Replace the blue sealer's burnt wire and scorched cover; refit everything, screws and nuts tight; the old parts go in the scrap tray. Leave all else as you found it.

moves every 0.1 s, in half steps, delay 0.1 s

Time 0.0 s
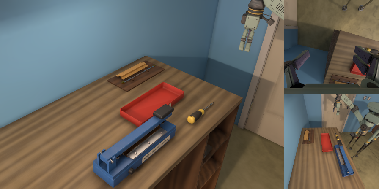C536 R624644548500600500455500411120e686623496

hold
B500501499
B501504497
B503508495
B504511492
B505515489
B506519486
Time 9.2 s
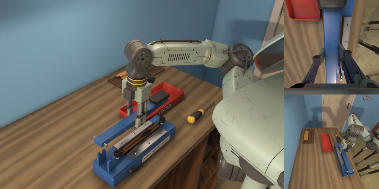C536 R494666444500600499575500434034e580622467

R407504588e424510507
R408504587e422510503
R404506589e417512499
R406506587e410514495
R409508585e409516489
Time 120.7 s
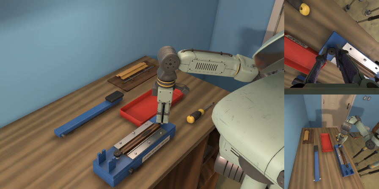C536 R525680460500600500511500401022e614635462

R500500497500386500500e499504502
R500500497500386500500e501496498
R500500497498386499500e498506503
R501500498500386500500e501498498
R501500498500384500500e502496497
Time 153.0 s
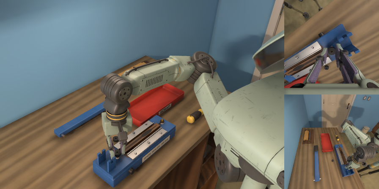C536 R485680414500600500413500451022e554635470

R500500497500382500500e497504500
R500500497500382500500e503494500
R500500497498382499500e496510502
R501500498498384499500e500500500
R501500498500384500500e500500500
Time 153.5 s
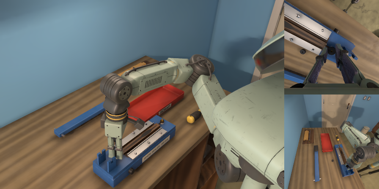C536 R485680414500600500503500400022e554635470

R501500498500386500500e501494498
R501500498500386500500e496506499
R501500498500386500500e501496498
R501500498500386500500e500502500
R501500498500384500500e498500499
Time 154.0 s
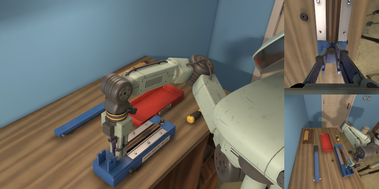C536 R485680414499600500589501454022e554635470

R501500498501384498500e494506501
R501500498500386500500e498500499
R501500498500386500500e500502500
R501500498500384500500e501496498
R500500500500386500500e501496498
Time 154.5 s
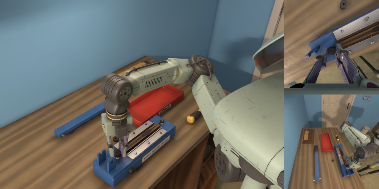C536 R485679414500600500583500555022e554635470

R500500500500384500500e501496498
R500498500500384500500e498500499
R498498499500386500500e497504500
R498496499500384500500e490518503
R498494499500392500500
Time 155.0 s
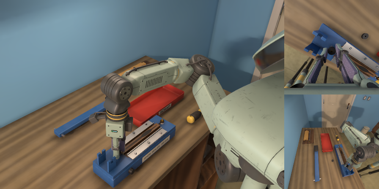C536 R485679414500600500491500600022e553637471

R498494499500434500500
R500494497500474500500
hold
hold
R500500500
hold
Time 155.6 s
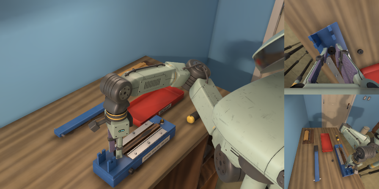C536 R485679414500600500462500592022e551641471

hold
hold
R500500500500500500510
R500500500500500500509
hold
hold
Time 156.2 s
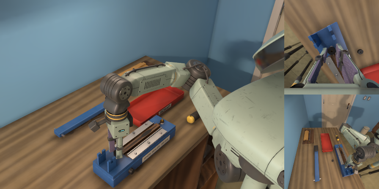C536 R485679414500600500462500592031e551641471

R500498500500518500500
R500496497500564500500e508472496
R500498497500602500500e516458494
R500500500500616500500e521448491
R499500502499620502500
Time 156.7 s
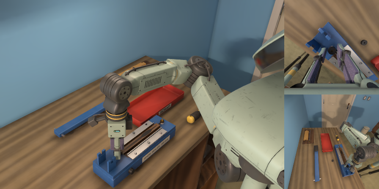C536 R485679414500600500514500599031e554633470

R499500502500620500500e519448487
R500500500500618500500e511466491
R500500500500618500500e508484496
R500502500500620500500e502502501
R500502500500620500500e501498498
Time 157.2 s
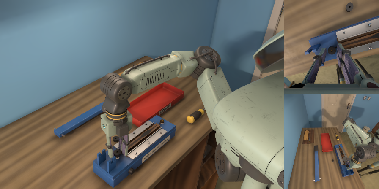C536 R485679414500600500595500530031e557626468

R500500500500600500488e498508503
R500500500500556500500
hold
hold
hold
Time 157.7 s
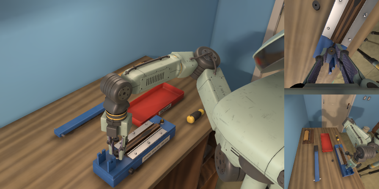C536 R485679414500600500596500473023e557626468

hold
R500500500500480500500
R500500500500436500500
R500500500500398500500e483550513
R500500500500384500500e484542508
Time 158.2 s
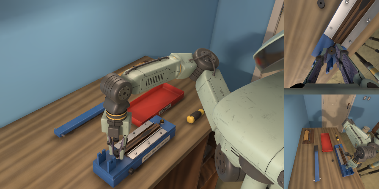C536 R485679414500600500600500505022e555633470

R500500500502382501500e493514503
R500500500502380501500e496510502
R500500500500380500500e500500500
R500500500500380500500e501496498
R498498499500380500500e501492498
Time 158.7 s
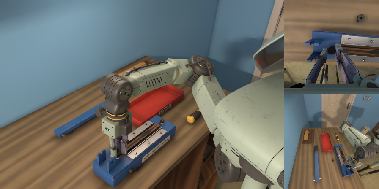C536 R485679414500600500541500591022e554635470

R498496499500380500500e492514501
R498496499500398500500
R498498499499444502500
R498498499
hold
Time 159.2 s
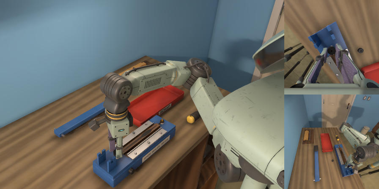C536 R485679414500600500462500593022e552640471

hold
R498484499
R495470507500506500500e501480496
R485476538500526500500e516480499
R475492576500548500500e528488503
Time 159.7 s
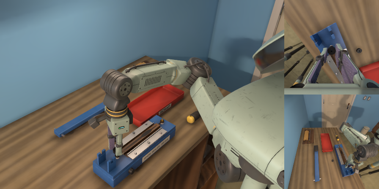C536 R484675416500600500466500594022e553637471

R465500603500564500500e531494505
R462500615500572500500e525492503
R461500617500572500500e514490500
R461504617502572501500e506492499
R462524611502570501500e500502500
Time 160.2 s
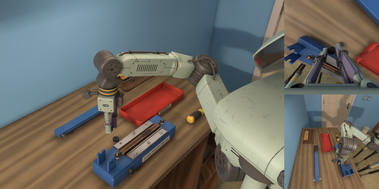C536 R475674444500600499526501596022e558635471

R469548596502560501500e498516503
R480572559502536501500e497534508
R491586523502516501500e499540509
R498572503e503532507
R500548500
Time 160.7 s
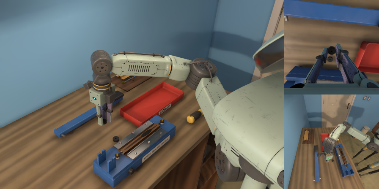C536 R469691461500600499560501580022e558642473

R500536500
R500530500
R500518500
hold
hold
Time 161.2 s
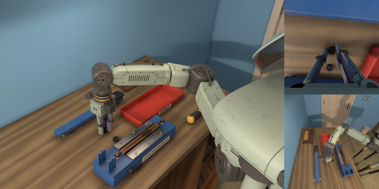C536 R469698461500600500560501580022e558646473

R500500500500500500513
hold
hold
hold
R500494500
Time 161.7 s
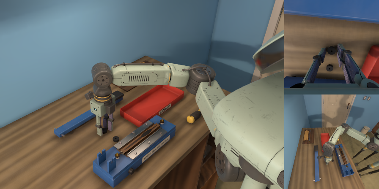C536 R469698461500600500560501580035e558646473

R500468500
R500438500e495464494
R501418498e494454491
R504414498501504498464e500454490
R523424495500524500500e517458493
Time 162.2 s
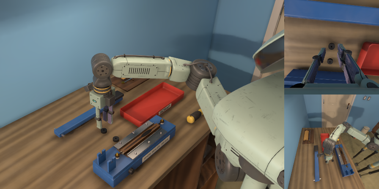C536 R469684461500600500560500580035e558637472

R549438491500548500500e542460496
R572464485500568500500e568468497
R586488480498582499500e584474496
R590500481498590499500e592474492
R593500480498592499500e597472485
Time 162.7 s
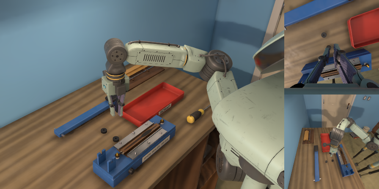C536 R486673458499600500593500536003e576628470

R596502480498594499500e598470477
R596502480498594499500e601470469
R593502480498592499500e592494475
R584504482498582499500e582508478
R561518487498560499500
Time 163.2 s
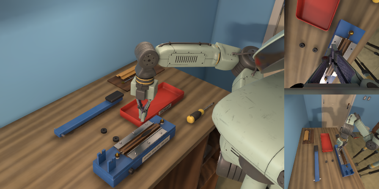C536 R511673452499600501588501453000e602624463

R535528493498534499500
R515522496498516499500
R506508499
hold
hold
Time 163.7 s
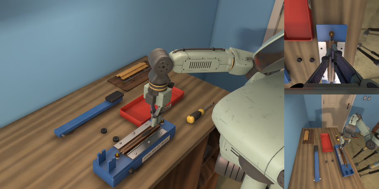C536 R518677451500600500575500434000e607625462

R500510500
R500520500
R500524500
R500522500
R500514500
